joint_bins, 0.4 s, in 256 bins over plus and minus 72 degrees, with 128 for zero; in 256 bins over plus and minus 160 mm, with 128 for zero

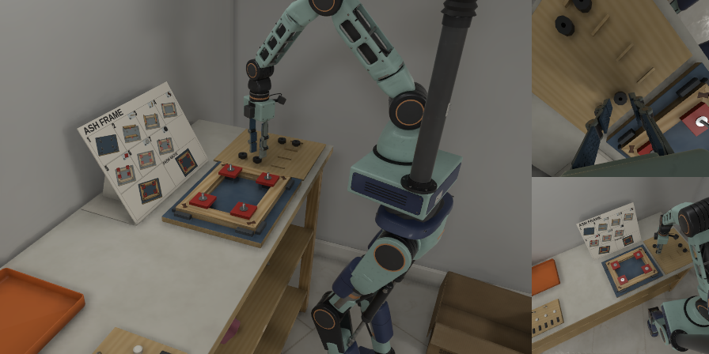R joints -25 37 -23 109 21 39 -87, 495 57 53, 0 0 -100, -97 23 0, 40. Torso joints 400. Base. Camera -371 1191 772, 51 -70 -50, -80 -61 4

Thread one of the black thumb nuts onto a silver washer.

130 132 130 128 130 124 128 74 128 128 128 128
